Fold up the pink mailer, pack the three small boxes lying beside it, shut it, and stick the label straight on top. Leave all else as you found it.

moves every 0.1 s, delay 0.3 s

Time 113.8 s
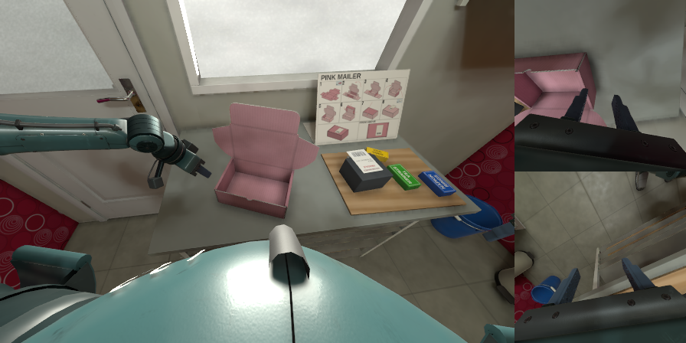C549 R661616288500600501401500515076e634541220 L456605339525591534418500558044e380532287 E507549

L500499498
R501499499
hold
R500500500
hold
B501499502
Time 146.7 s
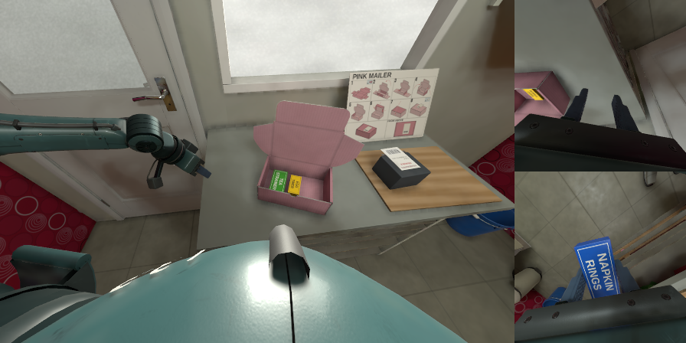C549 R683621271500600500404500527050e634541220 L456604339525591534419500558044e380532286 E507549

R500499500500500500509
R500500500500500500509
R500500500500500500509
R500500500500500500509
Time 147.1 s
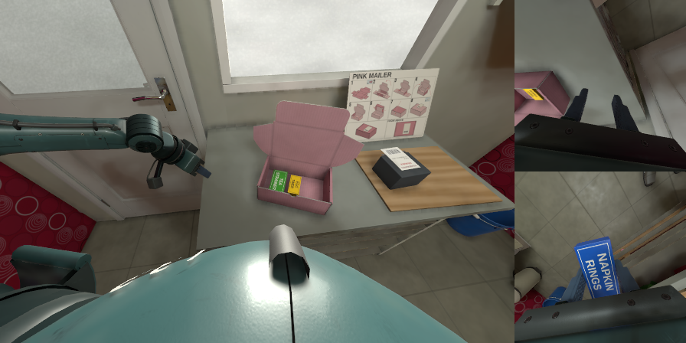C549 R683621271500600500404500527050e634541220 L456604339525591534418500558044e380532286 E507549

R499500500500500500509
R499500500500500500509
R500499500500500500509
R501499500500500500509
R500499500500500500509
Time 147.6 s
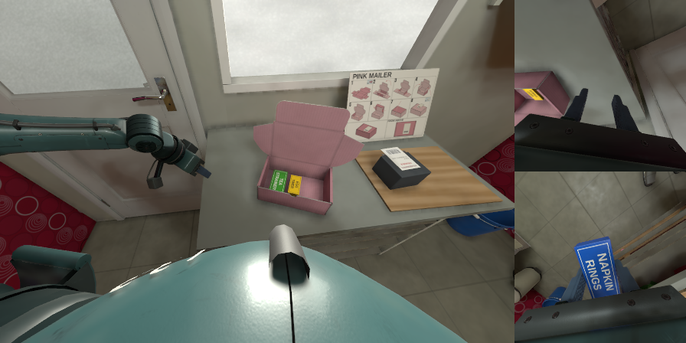C549 R683621271500600500404500527050e634541220 L456604339525591534418500558044e380532286 E507549

R500500500500500500509
R500500500500500500509
R500500500500500500509
R500499500500500500509
R500499500500500500509
R500499500500500500509
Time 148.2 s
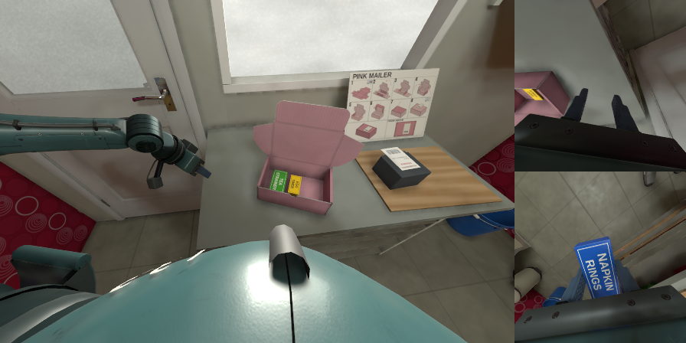C549 R683621271500600500404500527050e634541220 L456604339525591534418500558044e380532286 E507549

R500500500500500500509
R493498502500500500509
R480496506500500500509
R467493510500500500509
R457492514500500500509
R451491516500500500509
R449490516500500501509
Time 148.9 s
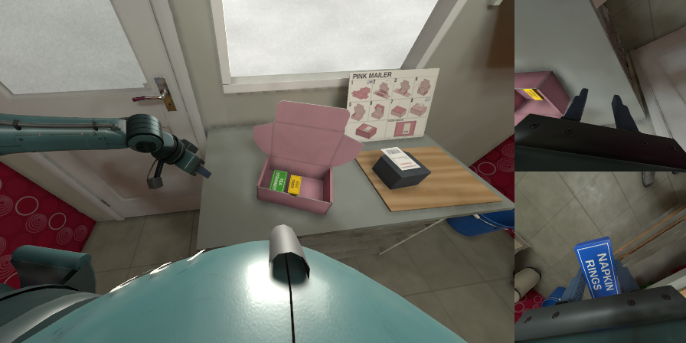C549 R679620272500600500404500527050e634540217 L456604339525591534418500558044e380532286 E507549

R449490516500500501509
R450491516500500501509
R450491516500500501509
R449490516500500501509
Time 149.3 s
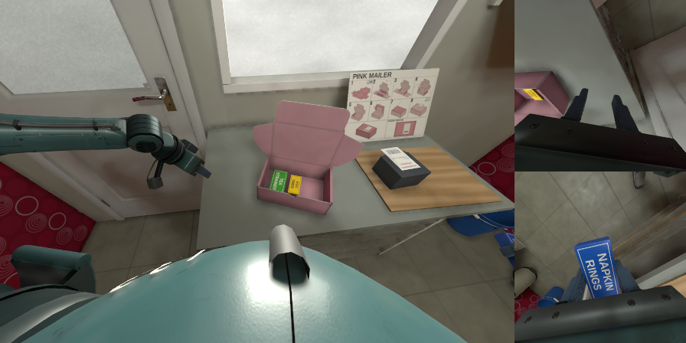C549 R659616279500600500404500528050e633538212 L456604339525591534418500558044e380532286 E507549

R449491516500500500509
R449491516500500500509
R450491516500500501509
R450490517500500501509
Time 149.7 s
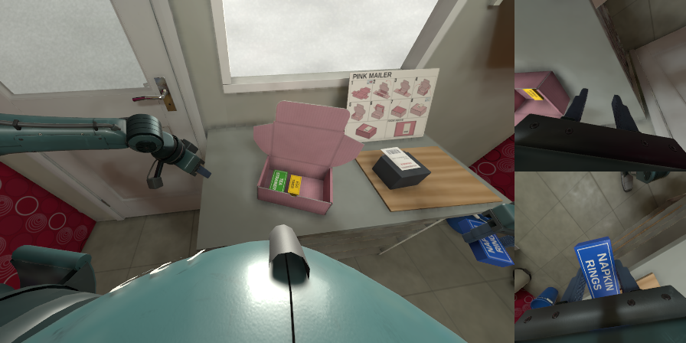C549 R636612286500600500404500528050e633538213 L456604339525591534418500558044e380532286 E507549

R450490516500500500509
R449491516500500500509
R449491517500500501509e498504538
R450492519500500501509e495502543
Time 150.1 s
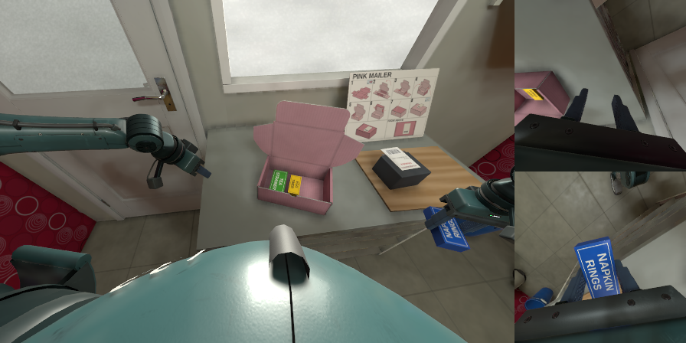C549 R614608293500600500404500528050e634541222 L456604339525591534418500558044e380532286 E507549

R452494522500500500509
R453496524500500500509
R454498528500500501509
R457501531500500501509
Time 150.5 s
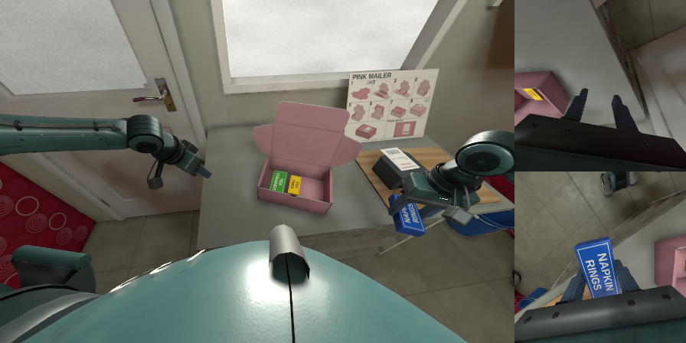C549 R592605301500600500404500528050e633543238 L456605339525591534419500558044e380532286 E507549

R459503534500500500509e475503548
R461505537501500500509
R464506539501500500509
R467508539501500500509
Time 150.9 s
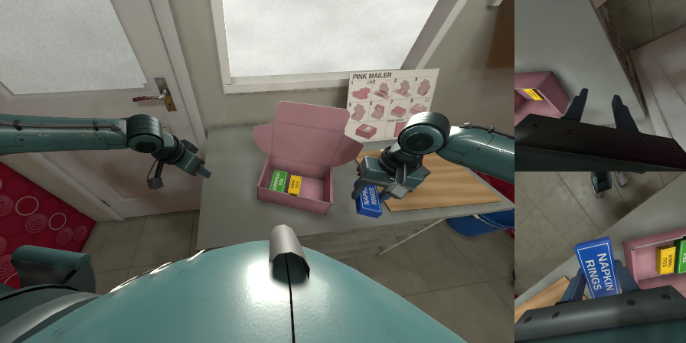C549 R572604313500600499404500528050e626547261 L456605339525591534418500558044e380532286 E507549

R472508535501500501509
R478506527500499501509
R487504517500500500509
R495502507501500500509
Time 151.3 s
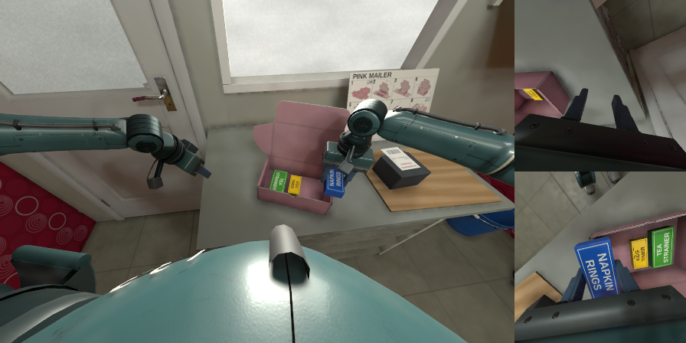C549 R555606330501600500404501528050e612548280 L456604339525591534418500558044e380532286 E507549

R499500501501500500509
R501499500500500500509
R501499500500500500509
R500500500500500500509
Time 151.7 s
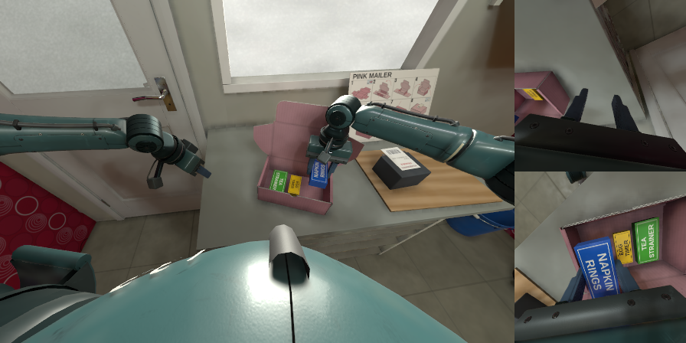C549 R549608338500600500404500528050e604550287 L456604339525591534419500558044e380532286 E507549

R500500500500500500509
R500500500500500500509
R501499500500500500509
R501499500500500500509
R500499500500500500509
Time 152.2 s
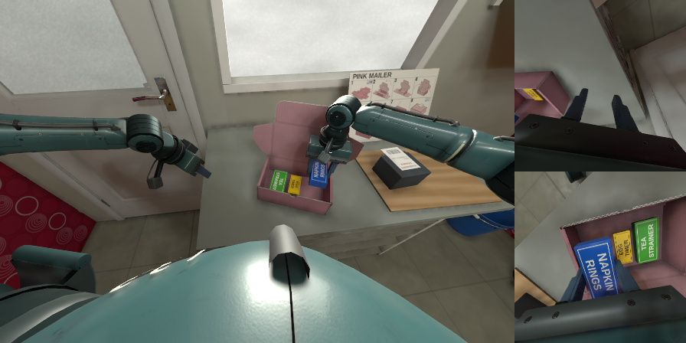C549 R549608338500600500404500528050e604550287 L456604339525591534418500558044e380532286 E507549

R500500500500500500509
R500500500500500500509
R500500500500500500509
R499506500500500500509
R499517501500500500509
R499529501500500500509
R499539501500500500509e495515500
